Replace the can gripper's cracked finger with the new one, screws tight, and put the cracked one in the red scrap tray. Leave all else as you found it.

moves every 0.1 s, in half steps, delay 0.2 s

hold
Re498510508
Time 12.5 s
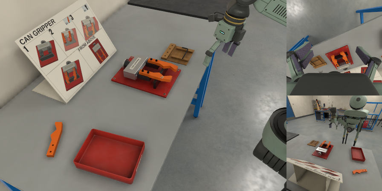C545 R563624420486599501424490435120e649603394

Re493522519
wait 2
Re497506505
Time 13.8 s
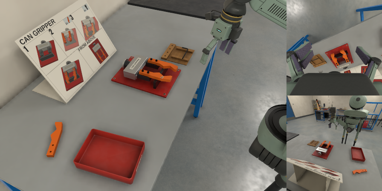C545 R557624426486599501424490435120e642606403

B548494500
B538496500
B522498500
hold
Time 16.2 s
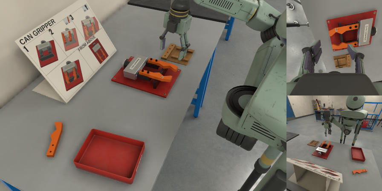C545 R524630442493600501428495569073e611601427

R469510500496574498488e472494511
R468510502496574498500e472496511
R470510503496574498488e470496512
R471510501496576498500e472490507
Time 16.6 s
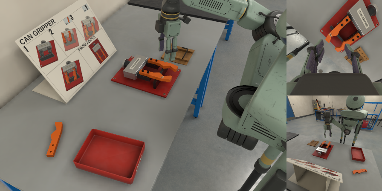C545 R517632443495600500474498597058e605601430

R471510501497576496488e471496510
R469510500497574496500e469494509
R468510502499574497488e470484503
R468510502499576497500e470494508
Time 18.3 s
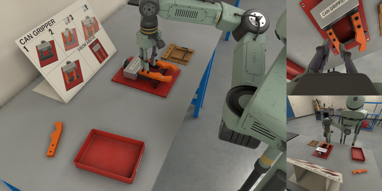C545 R503648444500600500582500557029e591604436

R500530500
R498522499500500500491
R500512500
hold
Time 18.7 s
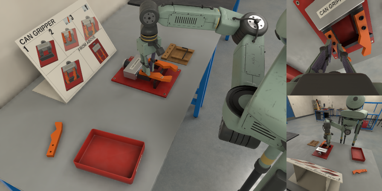C545 R503655444500600500582500557012e592607438

hold
hold
hold
R500502500500492500500e503498499
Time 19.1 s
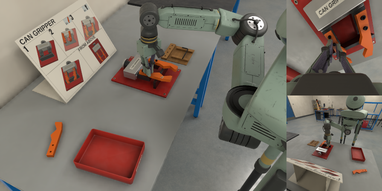C545 R503655444500600501582500557009e592607438

R502502501500450500500e502514505
R503502504500406500500
R502502505500382500500e495542515
R502502505500376500500e496528509
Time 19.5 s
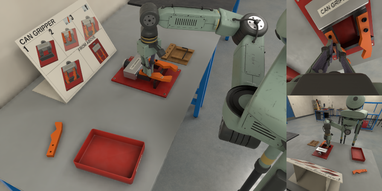C545 R503655444500600501567500575009e592611439

R499502506500376500500e499508502
R499502506501380498500e494508504
R497502505501378498500e497498501
R496502505500378500500e495502502
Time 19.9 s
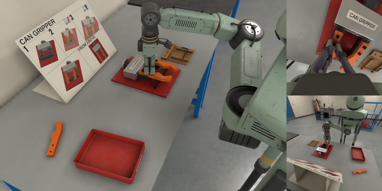C545 R503655446499600500483500599009e591614440

R494502504500378500500e496496500
R494502504500386500500e496498500
R497502501500428500500
R498502499500472500500
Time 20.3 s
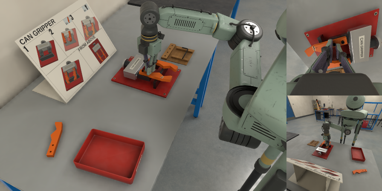C545 R503655447500600500413500549009e591614440

hold
hold
R503502499500550500505e508482493
R504502497500600500500
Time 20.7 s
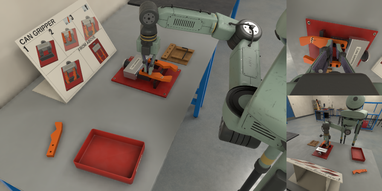C545 R502655447500600500404500529009e590614440

R504502495500620500500e512462484
R504500495499620502500
R503500495500622500500
R501500494500624500500e503484493
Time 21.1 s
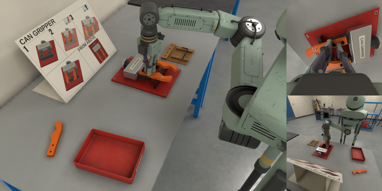C545 R503656446500600500453500588014e592607437

R499500493500622500500e501496498
R500500496499622502500e500500500
R498500495499620502500e498506504
R497500496500606500494e496504503
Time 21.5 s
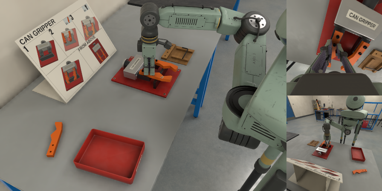C545 R503656445500600501530499596014e593605436

R498500499500522500500
R501500503500432500500
R503500504500388500497e497540516
R502500505500380500500
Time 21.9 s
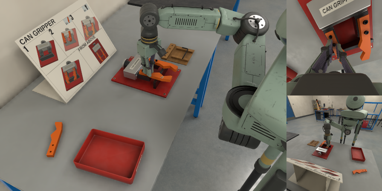C545 R503656444500600501565500576009e592609438

R501500507500378500500e497522507
R499500506500380500500e497502501
R497500505501380498500e495502502
R497500505501380498500e496496500
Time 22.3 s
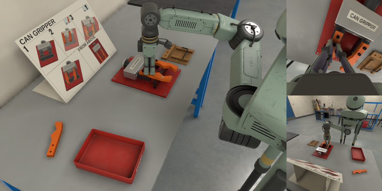C545 R503656446499600500482500598009e592614440

R496500505500378500500e495504502
R496500505500396500504e499490497
R499500502500476500500e505470489
R503500499502568501500e512458484
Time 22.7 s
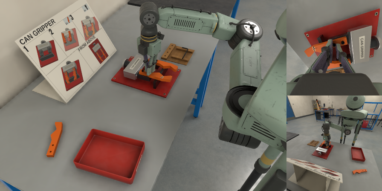C545 R502656447500600500413500549009e590614440

R504500495502614501500e513458482
R505500494499620502500
R503500495499618502500e505488494
R503500495500622500500e502504501
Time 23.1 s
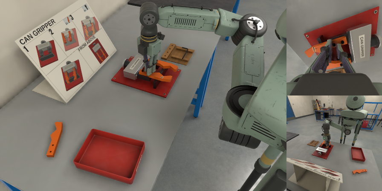C545 R503656446500600501444499583013e593605437

R499500493500622500500e500502500
R499500493499622502500e498500499
R496500494499622502500e498496499
R495500496497606501494e497498501
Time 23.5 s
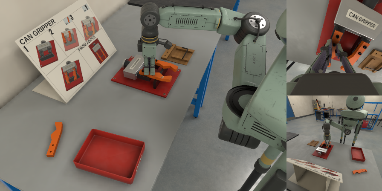C545 R503656445500600501529499596013e593605436

R498500499498524499500
R503500504500432500500
R504500506500388500500
R502500505500376500500e495544515
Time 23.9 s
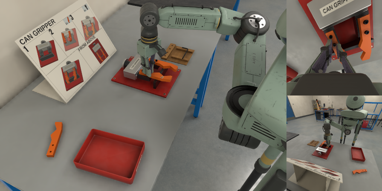C545 R503656444500600500566500575009e592609438

R501500507500378500497e497520507
R499500506502378501500e497502501
R497500505502378501500e496506503
R497500505503378499500e496498500
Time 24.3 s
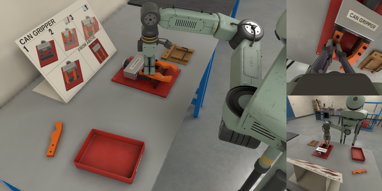C545 R503656446499600500472500596008e592614440

R496500505501378498500e494506504
R496502505500396500506e497488496
R499502502500478500500e508468488
R504502497500568500500e510458483
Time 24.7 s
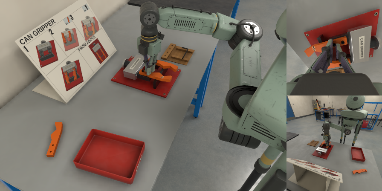C545 R502656447500600500413500549008e590614440

R504502495500614500500
R504500495500622500500
R503500495500622500500e506484492
R501500494499622502500e504500500
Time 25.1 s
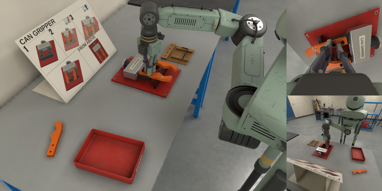C545 R503656446500600500444500583014e592606437

R501500494500622500500e504500500
R501500494500620500500e500500500
R496500494500620500500e498496499
R495500496500604500493e496496500
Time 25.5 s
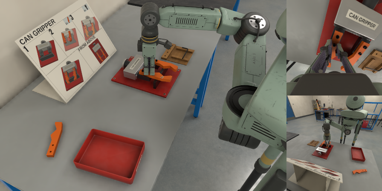C545 R503656445500600500530500595014e593606437

R498500499500522500500
R503500504500434500500
R504500506500388500500e498546517
R501500507500380500500
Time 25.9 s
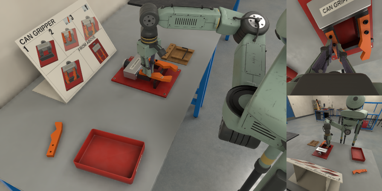C545 R503656444500600501565500576009e592609438

R499500506500378500497e496526509
R499500506500378500500e497502501
R497500505500378500500e497502501
R496500505500380500500e498496499
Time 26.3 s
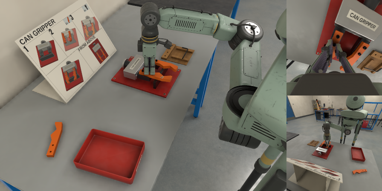C545 R503656446500600500482500598009e591614440

R496500505502380501500e495504502
R495500502502392501505e499490497
R498500499500478500500e505468489
R503500499500568500500
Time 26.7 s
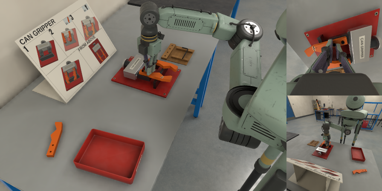C545 R502656447500600500409500542010e591614440

R506500496500614500500e511456481
R504500495500620500500
R503500495500622500500e506484492
R501500494499622502500e504498497
